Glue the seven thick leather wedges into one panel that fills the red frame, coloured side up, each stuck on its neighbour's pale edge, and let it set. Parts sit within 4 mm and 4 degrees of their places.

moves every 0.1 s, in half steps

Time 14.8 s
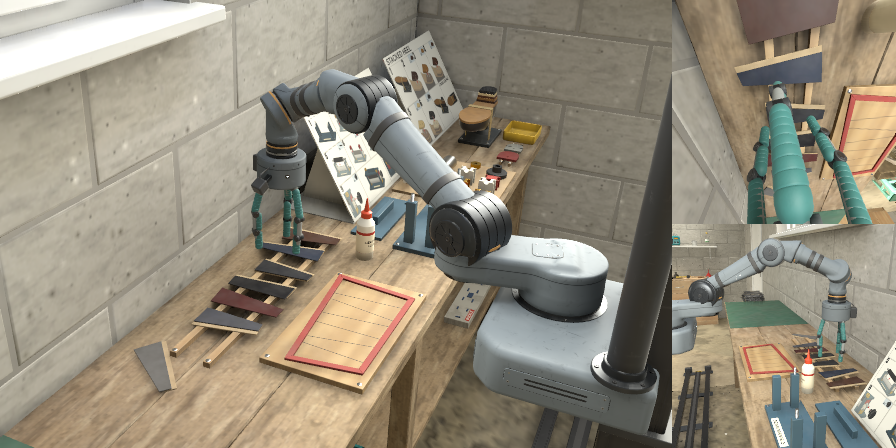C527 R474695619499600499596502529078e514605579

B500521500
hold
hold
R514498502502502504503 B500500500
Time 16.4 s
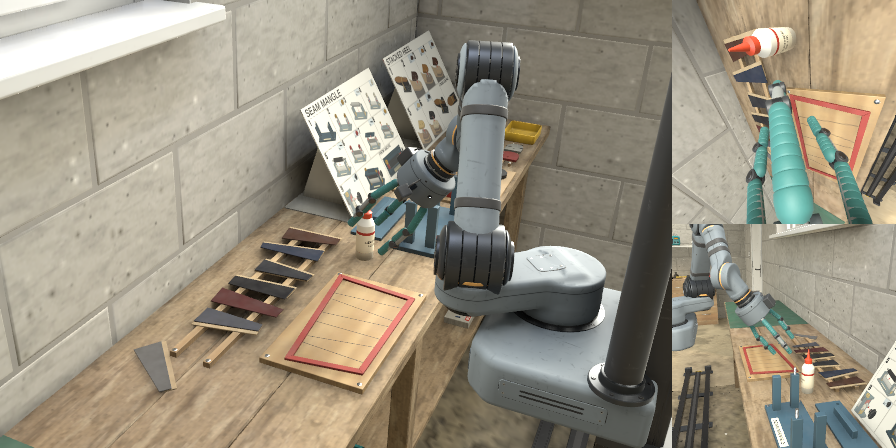C527 R525679608441577525581554523081e562580549

R541494523510506535500e559524545
R521502534508506536500e554532566
R511504542508506536500e555544571
R511504542510506538500e559554575
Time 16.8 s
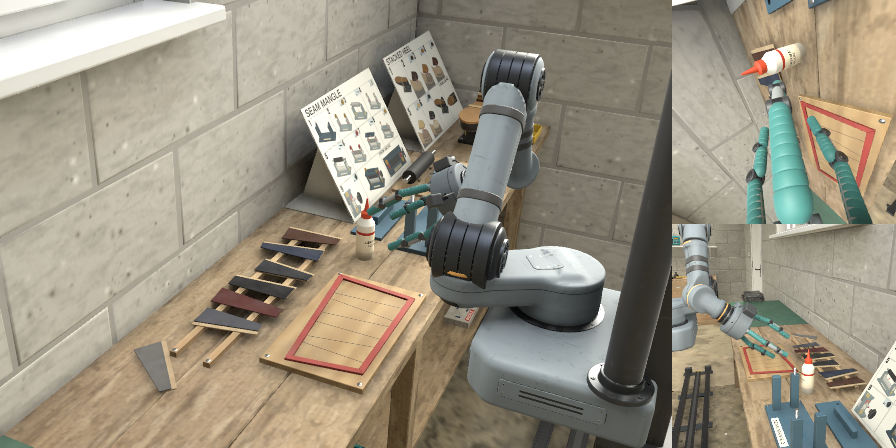C527 R532679614424556533564573524081e574587561

R511504539510504538500e559564570
R510504540510504538500e555574561
R511504539508504536500
R511504536507504535500
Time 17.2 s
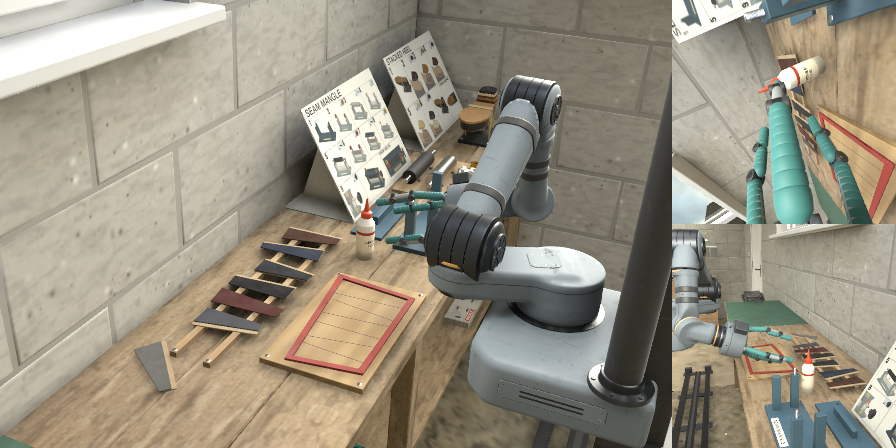C527 R534679623413531538542586528081e586603575

R509504532507504532500
R504502522506502524500
R502502513504502514500
R502500504
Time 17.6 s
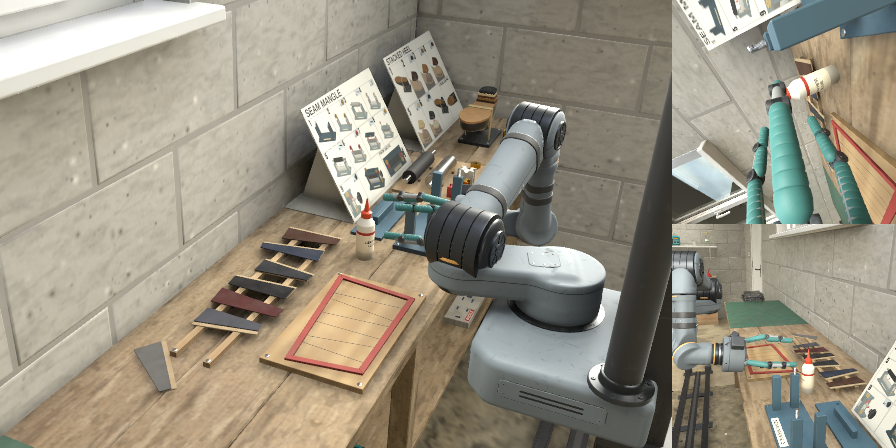C527 R535680628409513540527591531081e591615582

R502500501
R502500501
R500500500500500500500
hold
R500500500
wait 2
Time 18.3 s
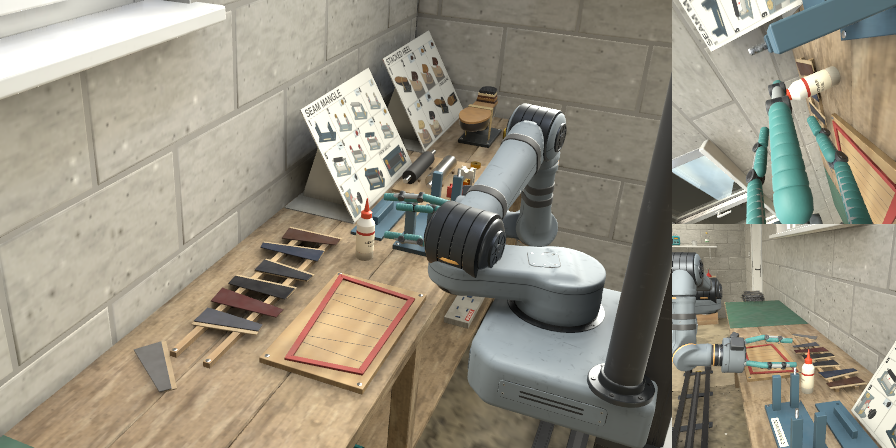C527 R536680628409512541526591531081e591616582

R495508503
R486516507
R471530512
R460542516
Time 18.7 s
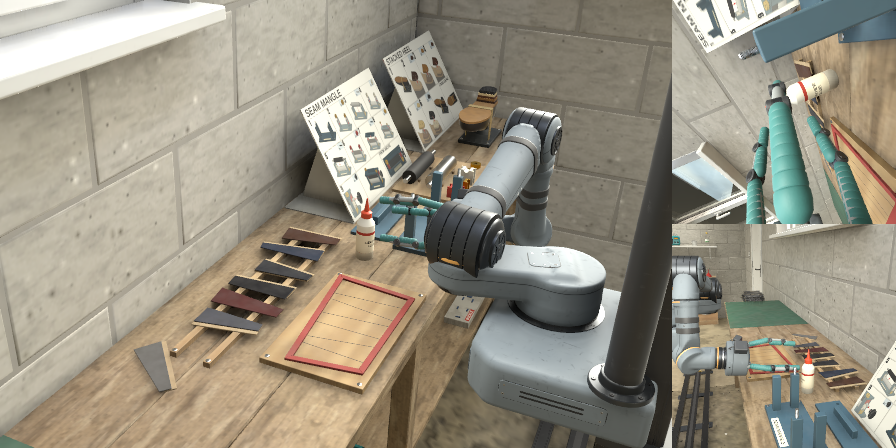C527 R532684630409512540526591531081e589619584

R459544517
R460538518
R463528515
R468520512
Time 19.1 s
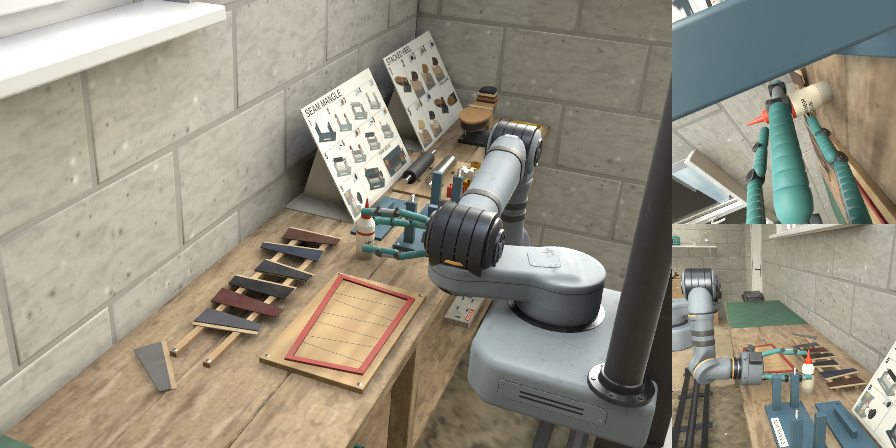C527 R524692634409512540526591531081e583627589

R479512509
R489506506
R496504502
hold
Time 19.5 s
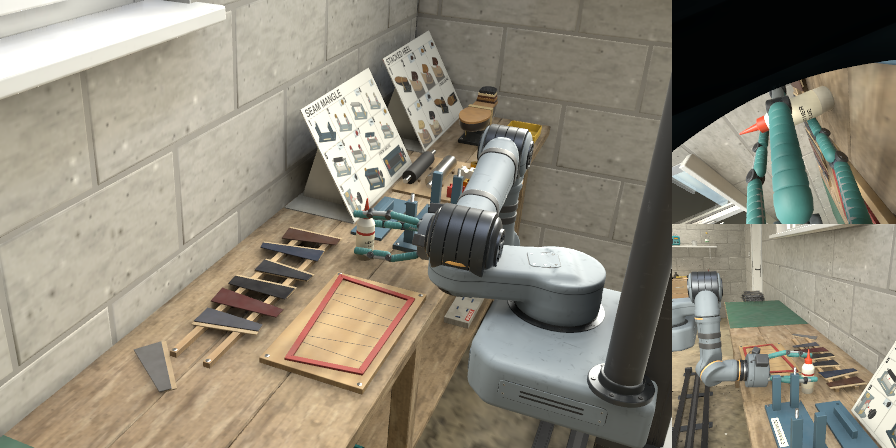C527 R520694635409512540526591531081e581628590

R500500500
hold
hold
R500500500500500500467
hold
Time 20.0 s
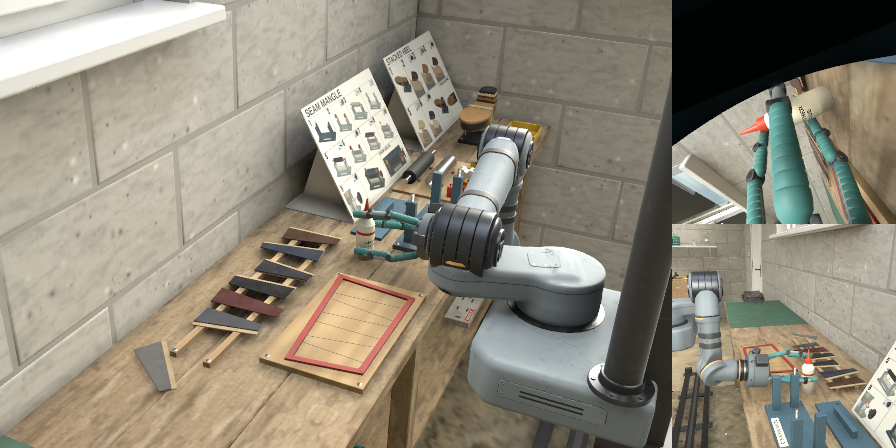C527 R520694635409512541526591531079e581628590

hold
hold
hold
hold
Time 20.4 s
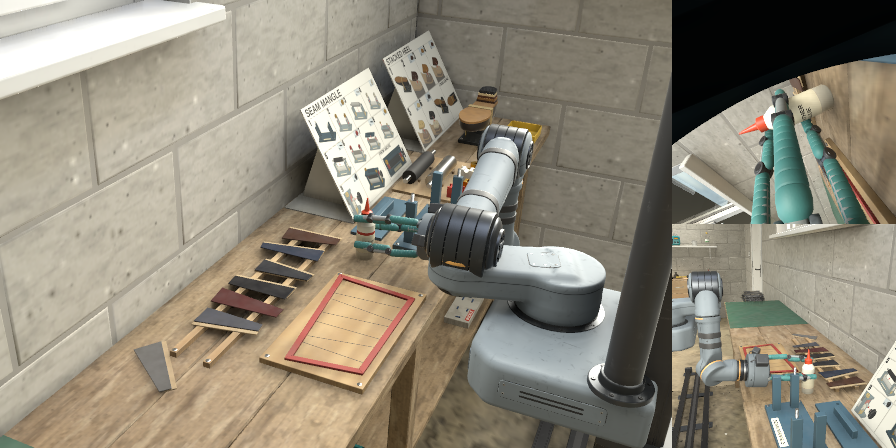C527 R520694635409512541526591531052e581628590

hold
hold
R500500500500500500495
hold
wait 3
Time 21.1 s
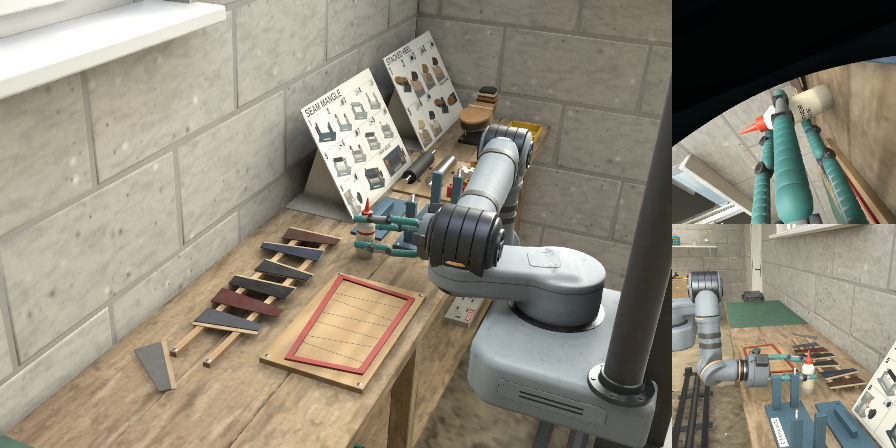C527 R520694635409512541526591531052e581628590

R500486500
R500472500
R499454502496502502500
R496442502489504506500
